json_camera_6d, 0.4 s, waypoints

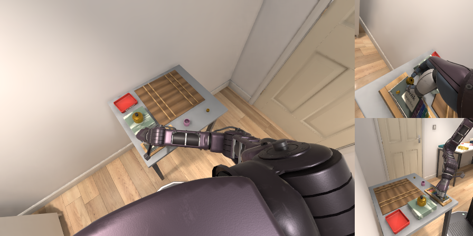R -151 118 716, 1 49 87, -84 -47 27, 12, tips 11 22 104, 13 57 105, 6 37 56, -8 35 50, -18 34 45. Base. Head -22 61. Camera 1507, 0 -49 -87
{"arm": {"position": [-0.151, 0.118, 0.716], "rotation": [-0.545, 0.733, -0.408, -0.839, -0.471, 0.274], "gripper": 0.012, "thumb": [0.011, 0.022, 0.104], "index": [0.013, 0.057, 0.105], "middle": [0.006, 0.037, 0.056], "ring": [-0.008, 0.035, 0.050], "little": [-0.018, 0.034, 0.045]}, "base": [0.000, 0.000, 0.000], "head": [-0.378, 1.056]}

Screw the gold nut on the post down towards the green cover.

{"arm": {"position": [-0.151, 0.117, 0.717], "rotation": [0.157, 0.856, -0.492, -0.988, 0.140, -0.071], "gripper": 0.013, "thumb": [0.012, 0.021, 0.104], "index": [0.012, 0.057, 0.105], "middle": [0.005, 0.037, 0.061], "ring": [-0.008, 0.035, 0.054], "little": [-0.017, 0.032, 0.048]}, "base": [0.000, 0.000, -0.001], "head": [-0.378, 1.056]}
